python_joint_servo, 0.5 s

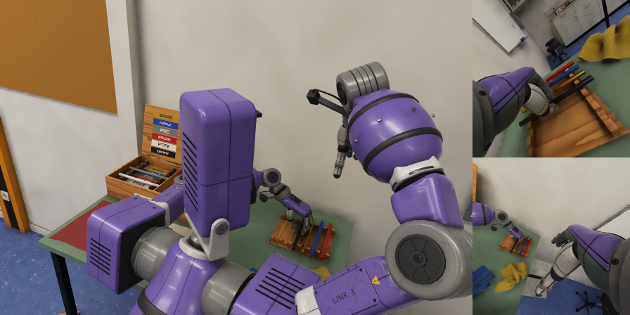R joints 34 140 53 94 -52 90 -139, 375 -189 458, 0 0 -100, 100 0 0, 96, tips 15 -12 123, 21 106 124, 4 106 125, -13 107 122. L joints 113 19 -79 63 112 -56 -48, 621 -45 29, 3 -18 -98, -16 97 -19, 6, tips 15 -36 124, 21 -57 125, 4 -57 126, -13 -57 122. Torso joints 330. Base. Camera -312 -315 787, 76 46 -46, 54 -84 6
right.servo_j([0.586, 2.442, 0.920, 1.648, -0.902, 1.577, -2.425])
right.gripper.move(0.096)
right.move_thumb(0.015, -0.012, 0.123)
right.move_index(0.021, 0.106, 0.124)
right.move_middle(0.004, 0.106, 0.125)
right.move_ring(-0.013, 0.107, 0.122)
left.servo_j([1.969, 0.338, -1.384, 1.100, 1.950, -0.980, -0.841])
left.gripper.move(0.006)
left.move_thumb(0.015, -0.036, 0.124)
left.move_index(0.021, -0.057, 0.125)
left.move_middle(0.004, -0.057, 0.126)
left.move_ring(-0.013, -0.057, 0.122)
torso.move(0.330)
base.move(0.000, 0.000, 0.000)

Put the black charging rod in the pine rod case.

right.servo_j([0.586, 2.443, 0.920, 1.648, -0.902, 1.577, -2.425])
left.servo_j([2.042, 0.374, -1.355, 1.159, 1.941, -1.033, -0.746])
left.gripper.move(0.000)
left.move_thumb(0.017, -0.054, 0.117)
left.move_index(0.020, -0.047, 0.122)
left.move_middle(0.004, -0.052, 0.123)
left.move_ring(-0.012, -0.052, 0.121)
